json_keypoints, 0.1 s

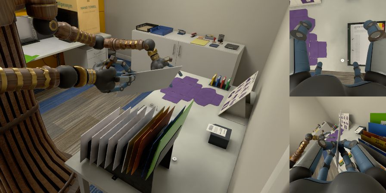R 671 77 503, 50 83 -24, 4 -30 -95, 3, tips 0 -12 177, 11 1 178, 2 11 178, -10 -2 177. L 721 610 237, 53 0 -85, 44 -86 28, 195, tips 0 110 179, 110 0 179, 0 -110 179, -110 0 179. Base. Camera 988 -654 896, -27 81 -53, 93 35 6
{"right": {"points": [611.0, -22.7, 531.9, 670.7, 80.5, 514.1, 671.7, 73.6, 492.3], "thumb": [0.0, -11.5, 177.5], "index": [11.5, 1.3, 177.8], "middle": [1.5, 11.0, 177.7], "ring": [-10.3, -1.5, 177.0]}, "left": {"points": [656.8, 610.1, 338.3, 767.9, 517.9, 266.6, 673.8, 702.2, 207.0], "thumb": [0.0, 109.5, 178.9], "index": [109.8, 0.0, 178.8], "middle": [0.0, -109.8, 178.8], "ring": [-109.8, 0.0, 178.8]}, "base": [0.0, 0.0, 0.000]}

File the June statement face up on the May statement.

{"right": {"points": [580.2, 20.4, 494.1, 650.7, 117.1, 480.7, 650.1, 112.7, 461.2], "thumb": [0.0, 10.6, 162.3], "index": [-21.5, -2.6, 152.8], "middle": [-2.5, -22.0, 152.7], "ring": [16.7, 4.5, 157.0]}, "left": {"points": [656.6, 610.1, 338.5, 767.8, 517.9, 267.0, 673.7, 702.2, 207.2], "thumb": [0.0, 109.8, 178.8], "index": [109.9, 0.0, 178.8], "middle": [0.0, -109.9, 178.8], "ring": [-109.9, 0.0, 178.8]}, "base": [-0.1, 0.1, 0.000]}
